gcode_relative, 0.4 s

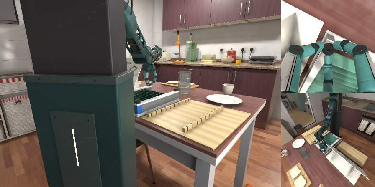R 673 3 89, 6 3 -100, -58 -81 -6, 24, tips 0 -19 152, 18 10 152, -18 11 153. Base. Camera -450 -238 322, 93 25 -26, 26 -97 -2

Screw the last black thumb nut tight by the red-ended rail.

G91 G1 X0.1 Y0.7 Z0.3 A2.1 B1.8 C-36.5 S22.1
M100 (thumb) 0.0 -4.3 1.2
M100 (index) 6.6 3.6 2.5
M100 (middle) -9.6 5.2 3.3
